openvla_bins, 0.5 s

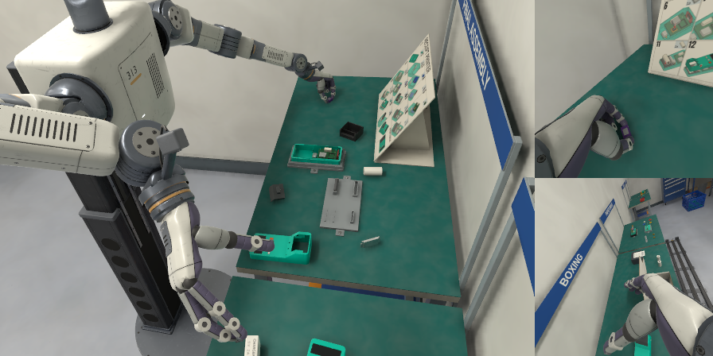R -20 137 533, 86 46 22, -30 81 -50, 96, tips 15 -12 123, 21 106 124, 4 106 125, -13 107 122, -28 104 102. L 252 -324 1717, 32 84 44, -71 52 -47, 10, tips 15 -29 124, 15 -64 125, 6 -44 72, -10 -40 64, -21 -39 58. Camera 961, -9 -73 -68

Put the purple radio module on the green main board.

128 128 128 128 128 128 255 128 128 128 128 128 128 128 128 128 128 128 128 128 128 128 127 121 114 129 124 125 0 128 127 128 128 129 128 128 128 124 128 128 125 128 127 126
